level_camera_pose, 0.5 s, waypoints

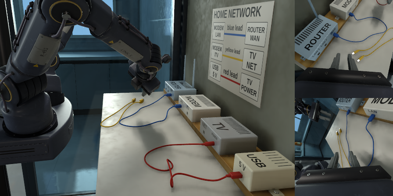R -24 236 922, -14 61 78, 67 64 -38, 34. L -2 268 1263, 35 78 -52, -83 1 -55, 24. Base. Camera 372, 0 28 96, 100 0 0
R494559481486561578567564462034 L500567566535578448417501445024 B500500500

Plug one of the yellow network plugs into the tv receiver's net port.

R488557484512555583544572446034 L500572562500579438400500501024
